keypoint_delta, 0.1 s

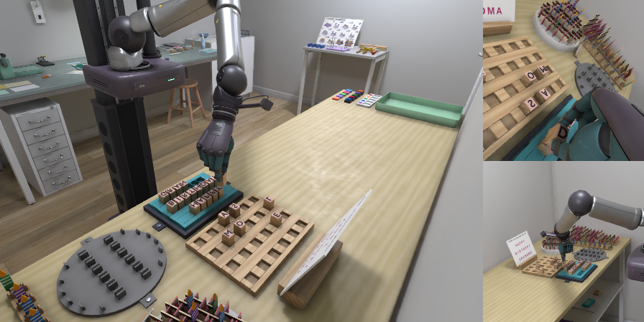R -42 406 618, 1 100 1, -34 1 -94, 5, tips 15 34 124, 15 63 125, 7 45 62, -10 42 56, -22 41 51. Camera 503, 1 51 86, 100 -2 0

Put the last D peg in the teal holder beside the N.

R480501510504499490494499509t505536481i508462479m500499501r500500500l501499501
